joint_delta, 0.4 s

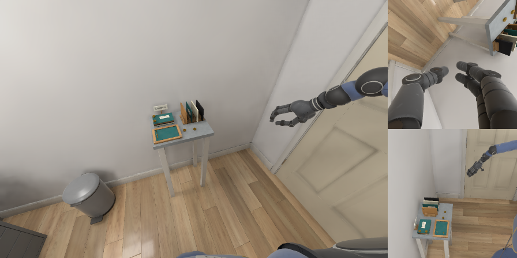R joints 11 109 -20 119 -36 12 72, 661 -560 149, 52 31 -80, 45 70 56, 16, tips 0 -20 176, 15 18 178, -15 18 178. Torso joints 564. Base. Camera 137 -20 589, 76 -10 -65, -13 -99 -1

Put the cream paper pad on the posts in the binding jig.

R555415414509626408639501t500500500i500501500m500501500 B500500500
